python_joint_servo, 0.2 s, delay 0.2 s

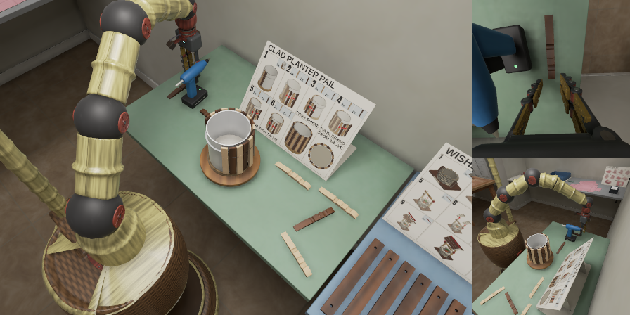R joints -31 44 10 68 0 58 31, 663 383 56, 0 -1 -100, -1 100 -1, 40. Torso joints 128. Base. Camera 23 -472 1001, 40 38 -83, 69 -72 0
arm.servo_j([-0.545, 0.763, 0.174, 1.183, -0.006, 1.017, 0.542])
arm.gripper.move(0.040)
torso.move(0.128)
base.move(0.000, 0.000, 0.000)

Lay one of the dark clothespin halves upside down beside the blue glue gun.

arm.servo_j([-0.546, 0.779, 0.182, 1.179, -0.007, 1.000, 0.539])
arm.gripper.move(0.030)
